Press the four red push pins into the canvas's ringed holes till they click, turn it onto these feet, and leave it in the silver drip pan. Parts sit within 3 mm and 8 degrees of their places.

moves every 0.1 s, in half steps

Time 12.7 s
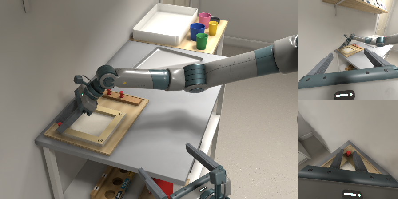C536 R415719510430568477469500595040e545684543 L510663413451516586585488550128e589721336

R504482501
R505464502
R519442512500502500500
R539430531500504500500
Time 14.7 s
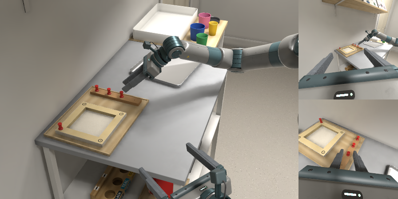C536 R475709564426568500500500600040e598694593 L510663413451516586586488550128e589721336

hold
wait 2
R500498500
R493508498
R485518499
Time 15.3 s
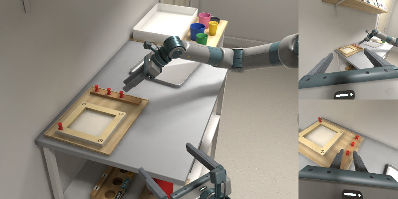C536 R475709565427568500500500600040e598694593 L510663413451516586585488550128e589721336

R476534498498500501500
R472540500
R478540499
R485532501
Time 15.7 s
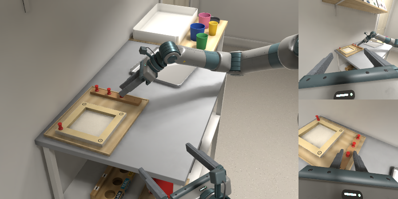C536 R470716564427568500500501600040e596696590 L510663413451516586585488550128e589721336

R496520499
hold
R502502499
R502498499500500500490
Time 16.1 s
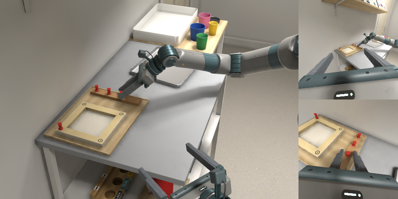C536 R469719565426568500500501600040e596698589 L510663413451516586585488550128e589721336

hold
hold
R502498499
R502498499500500500470
